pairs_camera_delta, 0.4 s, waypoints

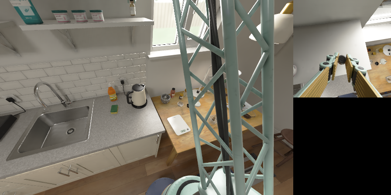R -88 -578 559, 2 44 90, 100 1 -3, 22. Base. Camera 1703, 0 -73 -69

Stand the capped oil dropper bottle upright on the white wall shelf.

position x=-4 y=+6 z=+7 rotation rx=+0.6 ry=-1.0 rz=+0.0 grip=-21 | base forward=+0 left=+0 turn_left=+0.0
